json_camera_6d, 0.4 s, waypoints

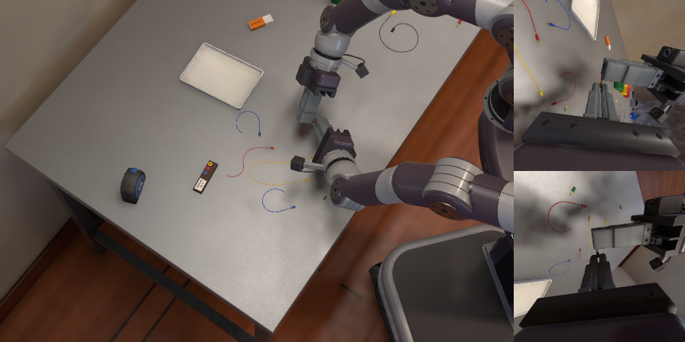R 105 -120 1650, -29 84 47, 33 54 -77, 4. L 141 -103 1667, -20 -66 72, 32 -74 -59, 4. Camera 1590, 0 -39 -92
{"right": {"position": [0.105, -0.120, 1.650], "rotation": [0.899, 0.064, 0.433, 0.332, 0.545, -0.770], "gripper": 0.004}, "left": {"position": [0.141, -0.103, 1.667], "rotation": [-0.924, -0.117, -0.363, 0.325, -0.741, -0.587], "gripper": 0.004}}

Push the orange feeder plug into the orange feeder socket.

{"right": {"position": [0.105, -0.119, 1.650], "rotation": [0.899, 0.063, 0.432, 0.332, 0.546, -0.770], "gripper": 0.000}, "left": {"position": [0.132, -0.105, 1.662], "rotation": [-0.921, -0.119, -0.370, 0.331, -0.740, -0.586], "gripper": 0.000}}
